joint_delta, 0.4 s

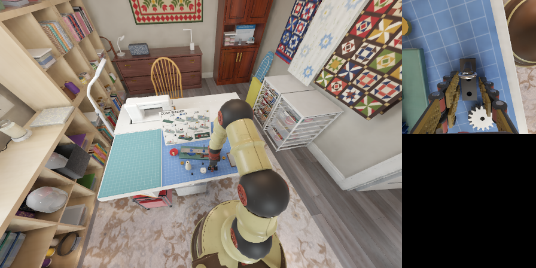R joints 5 20 47 99 -1 15 105, 473 -43 24, 0 -1 -100, -94 33 0, 34. Torso joints 255. Camera 52 170 988, 61 -18 -77, -28 -96 0

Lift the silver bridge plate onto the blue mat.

R500500500500500500500520
